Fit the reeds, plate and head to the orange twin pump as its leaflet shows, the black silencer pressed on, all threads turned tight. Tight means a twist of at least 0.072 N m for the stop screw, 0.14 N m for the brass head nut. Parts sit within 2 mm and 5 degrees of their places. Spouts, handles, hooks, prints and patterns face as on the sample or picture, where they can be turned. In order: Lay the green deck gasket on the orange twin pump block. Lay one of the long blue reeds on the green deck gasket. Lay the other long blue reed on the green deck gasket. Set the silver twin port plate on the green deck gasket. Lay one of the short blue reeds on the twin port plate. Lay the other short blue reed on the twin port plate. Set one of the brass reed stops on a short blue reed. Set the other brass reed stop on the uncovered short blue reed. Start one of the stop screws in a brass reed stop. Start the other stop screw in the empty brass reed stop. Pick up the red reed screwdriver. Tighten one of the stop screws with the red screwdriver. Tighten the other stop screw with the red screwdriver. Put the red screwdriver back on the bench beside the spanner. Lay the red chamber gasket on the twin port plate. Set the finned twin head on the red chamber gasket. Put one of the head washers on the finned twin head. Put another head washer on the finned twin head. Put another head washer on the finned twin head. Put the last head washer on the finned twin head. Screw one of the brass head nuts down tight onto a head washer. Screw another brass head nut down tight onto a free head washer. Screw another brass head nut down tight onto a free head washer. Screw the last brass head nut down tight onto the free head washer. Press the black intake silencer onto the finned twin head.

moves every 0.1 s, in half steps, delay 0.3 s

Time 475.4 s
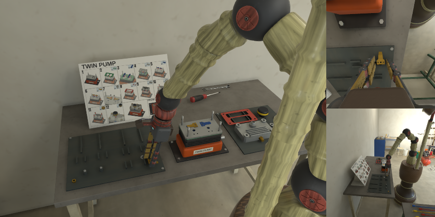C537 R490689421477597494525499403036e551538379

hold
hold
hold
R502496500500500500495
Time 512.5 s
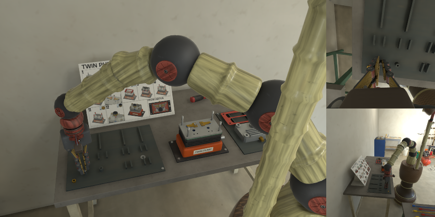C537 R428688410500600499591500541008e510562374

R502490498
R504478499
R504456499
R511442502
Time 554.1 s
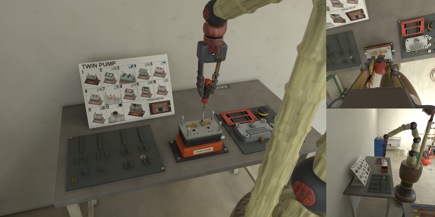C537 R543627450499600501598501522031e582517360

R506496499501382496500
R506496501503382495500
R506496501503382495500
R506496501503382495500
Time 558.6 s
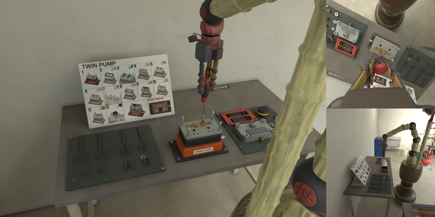C537 R541626452501600500425500434031e580517364

R501498492502384498500
R503498491502384498500
R503498491502382498500
R505498493502382498500
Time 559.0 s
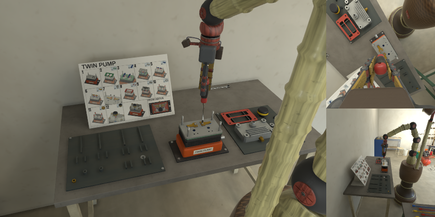C537 R540627451500600501482501402031e581517362

R507498493502382498500
R507498495502382500500
R509498494504382499500
R510498496504384499500
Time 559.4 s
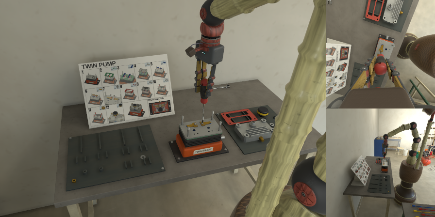C537 R541627449500600500564500423031e581517361

R510498498504384499500
R510498500504382499500
R511498502504382499500
R509498505502382500500
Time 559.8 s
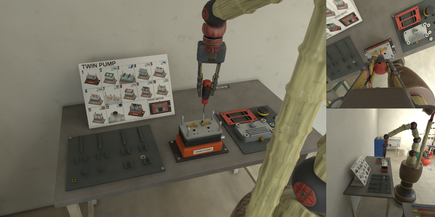C537 R542627448500600500600500500031e582517360

R507498505502384498500
R507498505502384500500
R507498505502382500500
R505498507502382500500
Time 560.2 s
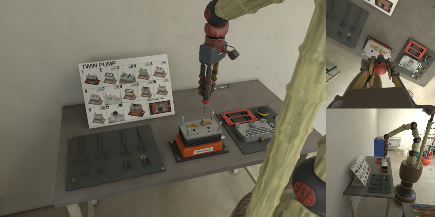C537 R544627449500600500563500577031e582517360

R503496508502382500500
R499496506504382499500
R499496504504392499500
R500496502502432500500
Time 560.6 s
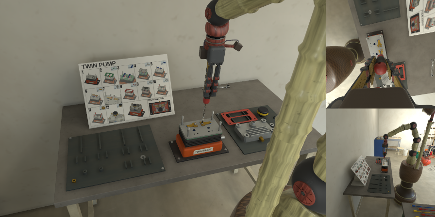C537 R545627451500600500481500598031e582517361

hold
R502496500502496502500
hold
hold
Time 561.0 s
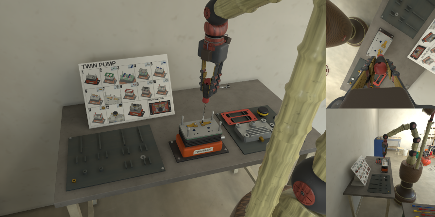C537 R544627452500600500426500568031e582517362

R504502499
R504504497502508500500
R503504495502544500500
R503504493502584502500
R501504492502604502500
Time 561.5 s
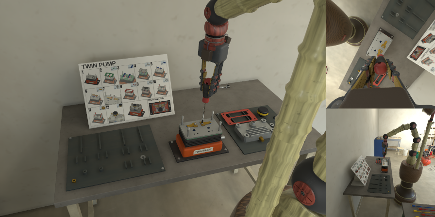C537 R544627452499600500426499567031e582517362

R499502492502606502500
R499502494503606504500
R501502494501608504500
R501502494501608504500
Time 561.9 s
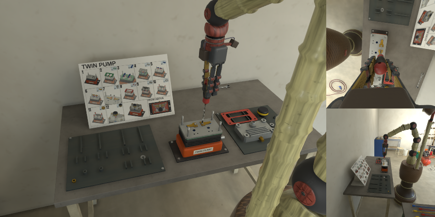C537 R544627451500600501469500595031e582517361

R499502494503608504500
R499502494503608504500
R499502496501606504500
R497502496501606504500
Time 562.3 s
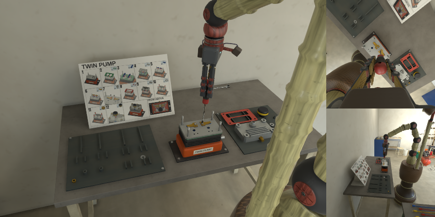C537 R544627450501600500546499589031e582517361

R497502496501608504500
R495502497503608504500
R495502497503604504500
R496502499501582504500
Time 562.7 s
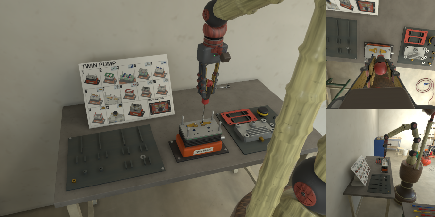C537 R543627449500600501596499529031e582517360

R498502500501558504500
R500502502501548504500
R500502502501546504500
R502502502503546504500
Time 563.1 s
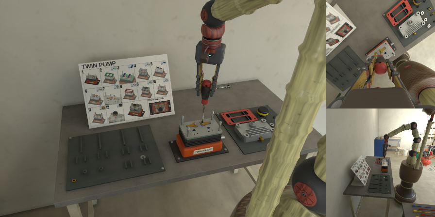C537 R542627449501600501591500459031e581517360

R502502502503546504500
R502502502503546504500
R500502502502546502500
R500504502502546502500
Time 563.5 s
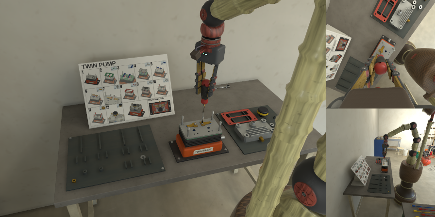C537 R541627449501600500574500433031e581517361

R502504502504546501500
R502504502505548503500
R502504502504548501500
R502504502502546502500
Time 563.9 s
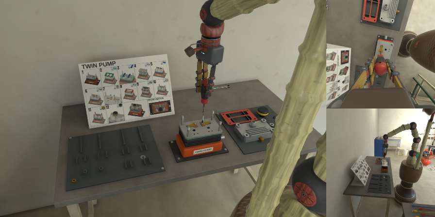C537 R541627450501600500544499410031e581517362

R502504502502546502500
R502504502504546501500
R502504502504546501500
R504504501504546501500
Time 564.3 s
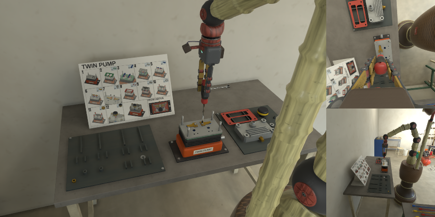C537 R541627450500600500510500401031e581517362

R504504501502546502500
R502504502502546502500
R502504502504546501500
R502504502504546501500
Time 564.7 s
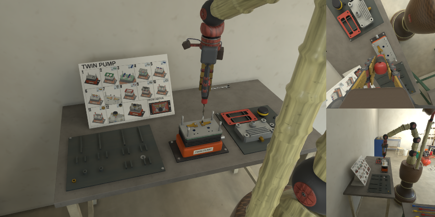C537 R541627451500600500476500403031e581517362

R502504502502546502500
R503504504502546502500
R503504504502544502500
R504504499502528500500
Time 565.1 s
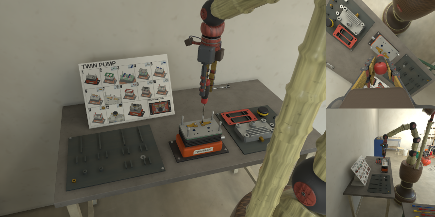C537 R541627451500600500445500416031e581517363

R504504497
R504504497
hold
hold
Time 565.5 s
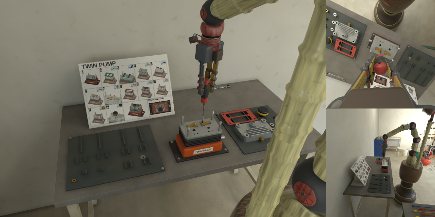C537 R541627452500600500424500435031e580517363

R504498499502496502500
R502494498502486500500
R499492496502448500500
R497494492502406500500
R496494490502386500500
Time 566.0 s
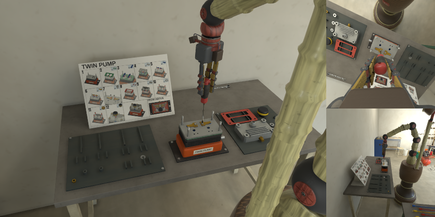C537 R541627452500600501424500435031e581517363

R498496488502384498500
R500498488502384498500
R504498487500384498500
R506498489500382500500
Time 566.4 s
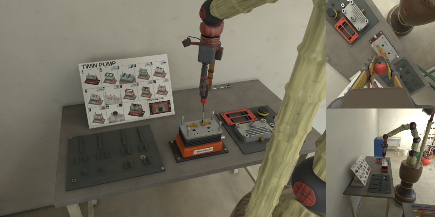C537 R540627451500600501473501404031e581517362

R508496488500382500500
R509496490502384498500
R511496492502384498500
R511498494500382498500
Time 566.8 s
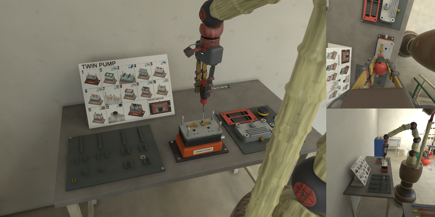C537 R540627449500600501557501418031e581517360

R513498496500382498500
R514498498500382498500
R512496500500384498500
R511496502502384498500
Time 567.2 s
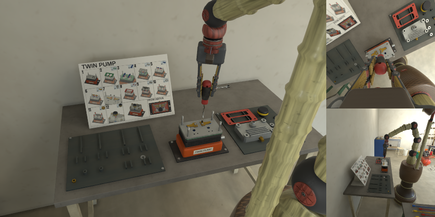C537 R542627448500600502598501480031e582516358

R511496504502382498500
R509496507502382498500
R508496509500382498500
R504496510500382498500
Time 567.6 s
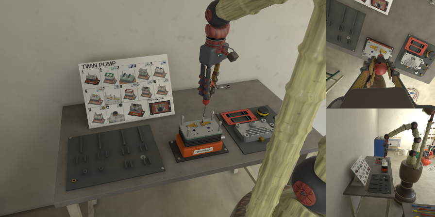C537 R544627448499600501570500571031e583516358

R502498510502384498500
R501498508502384498500
R499496506502390498500
R500496502502430500500
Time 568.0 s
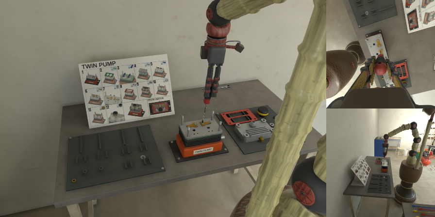C537 R545627450499600500501500600031e582517360

hold
R504496497502496500500
hold
hold
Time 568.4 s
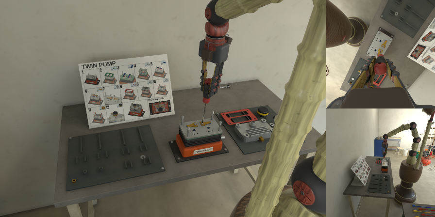C537 R545627452500600501426499567031e582517361

R502500500
R502502500500504498500
R504500497500520500500
R505500495502536500500
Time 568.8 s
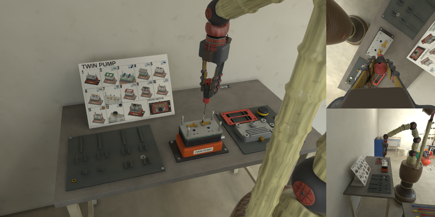C537 R545627452499600501425499566031e582517361

R505500493502544500500
R505500493500546500500
R503500495500548500500
R503500495500548500500
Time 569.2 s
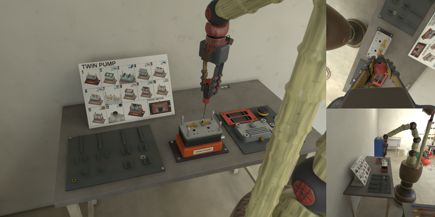C537 R545627452499600501435499576031e582517361

R503500493500546500500
R501500494500546500500
R501500494500546500500
R501500494500546502500
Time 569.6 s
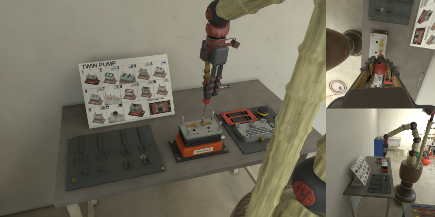C537 R545627451500600501464499593031e582517360

R501500494500546502500
R501500496500548502500
R499500496500548502500
R499500496500546502500
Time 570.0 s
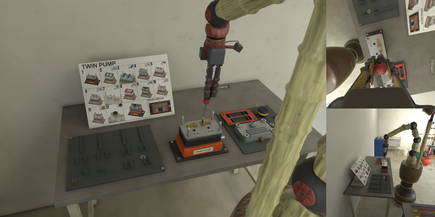C537 R545627450500600501498499600031e582517360

R499500496500546502500
R501500496500546502500
R501500496500546502500
R499500496500548502500
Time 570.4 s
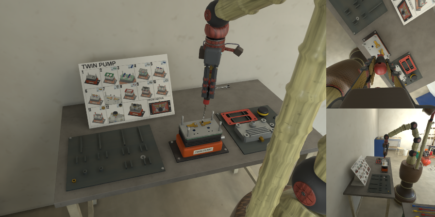C537 R545627449501600501528499596031e582517359

R499500496500548502500
R500500498500546502500
R500500498502546502500
R500500498502546502500
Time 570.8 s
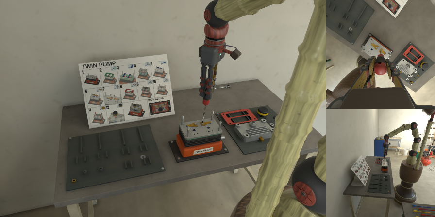C537 R544627448501600501563499578031e582517359

R500500498502546502500
R500500498502548502500
R500500498502548502500
R500500498502546502500
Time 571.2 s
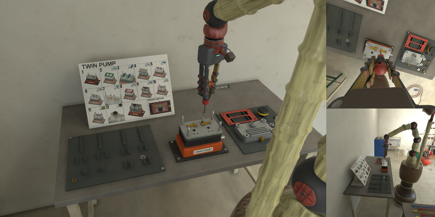C537 R544627448501600501585499552031e582517359

R500500498502546502500
R500500498502546502500
R500500500500546502500
R500500500500548500500
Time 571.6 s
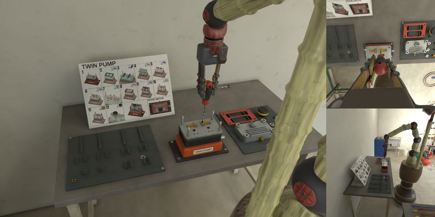C537 R543627448500600501598500520031e582517359

R498500500502548500500
R500500500502546500500
R500500500502546502500
R500500500502546502500
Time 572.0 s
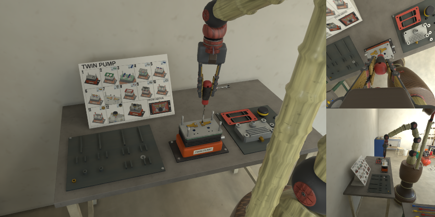C537 R542627448500600500599500485031e582517360

R500500500502546500500
R500500502500548500500
R500500502500548500500
R502500502502546500500
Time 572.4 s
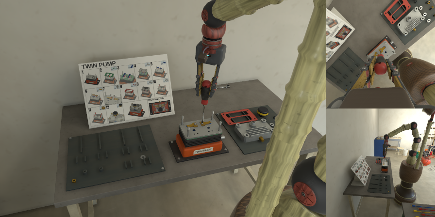C537 R542627448500600501588501453031e582517360

R502500500502546500500
R502500500502548500500
R502500502500548500500
R502500502500546500500
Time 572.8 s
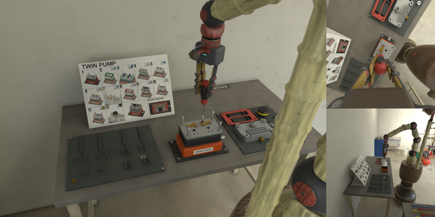C537 R541627449500600501567500426031e581517360

R502500502500546500500
R502500500502546500500
R502500500502546500500
R502498502502546500500
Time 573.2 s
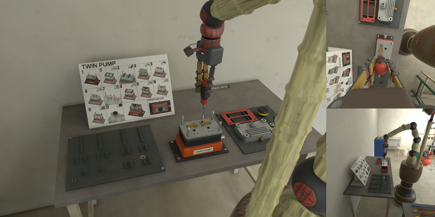C537 R541627449500600501541501409031e581517361

R502498502500548500500
R502498502500548502500
R502498502500546502500
R502498502500546502500
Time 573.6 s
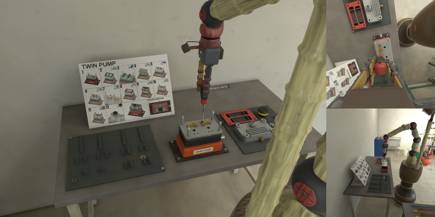C537 R540627450500600501504501400031e581517361

R502498502500546500500
R502498502500546500500
R504498501500544502500
R504498501502544502500
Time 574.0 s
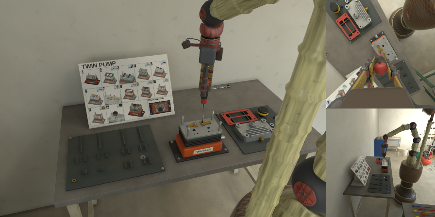C537 R541627451500600501469501405031e581517362

R504498501502546502500
R505498503500544502500
R504498501500526502500
R502498500
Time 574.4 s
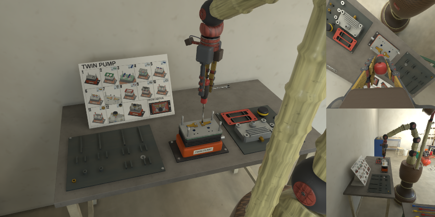C537 R541627452500600501439501421031e580517363

hold
hold
R502496500502498502500
R500492500502488502500
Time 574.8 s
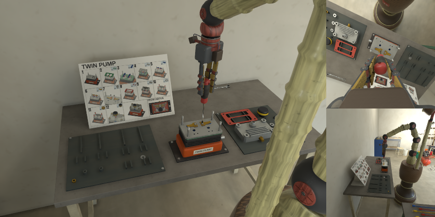C537 R541627452500600500424500435031e580517363

R498492498502448500500
R497494494502406500500
R498498490502386500500
R500498488502384500500
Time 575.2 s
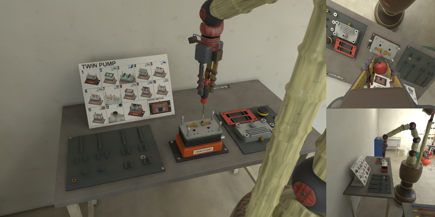C537 R541627452500600500426500433031e580517363

R500498488500384500500
R502498489500382498500
R507496491500382498500
R509496490502384500500
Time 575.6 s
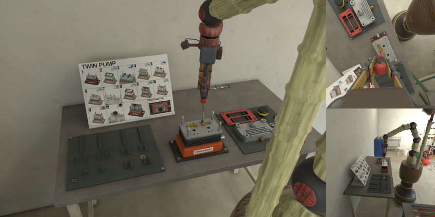C537 R540627451500600501495501400031e581517362

R511496490502384500500
R511498492502382498500
R512498496500382498500
R512498498500382498500
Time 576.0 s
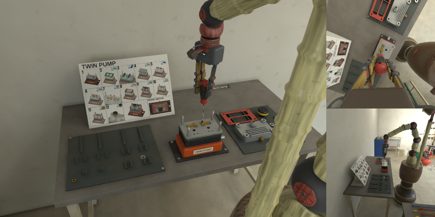C537 R540627449500600501566500425031e581517360

R512496500502382498500
R510496500502382498500
R511496502502384498500
R509496505502384498500
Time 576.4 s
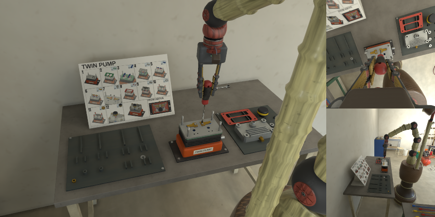C537 R542627448500600501600500502031e582516359

R509496507500382498500
R508498509500382498500
R504498510502384498500
R501496508502384500500
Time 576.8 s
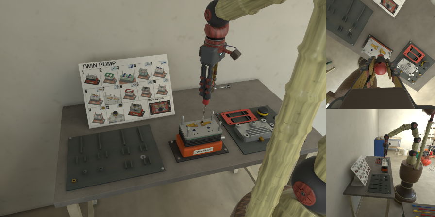C537 R544627448500600501562499578031e583516359

R499496506502382500500
R499496506502390500500
R500496502502432500500
R502496500502476500500
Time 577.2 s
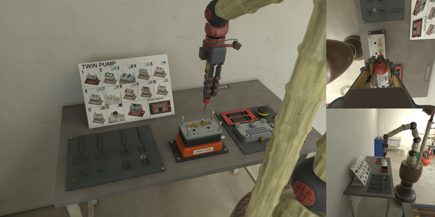C537 R545627451500600500469500595031e582517361

hold
hold
hold
hold
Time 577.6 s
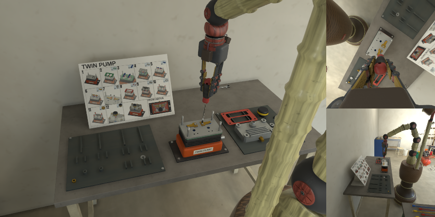C537 R544627452500600501425499566031e582517362

R500496500
hold
hold
hold
R504500499
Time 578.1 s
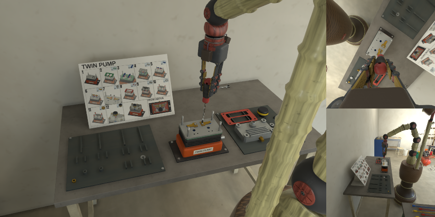C537 R544627452500600501425500566031e582517362

R504502499502502502500
R504504497502518502500
R503502495502536502500
R503502495502544502500
R503502495502546502500
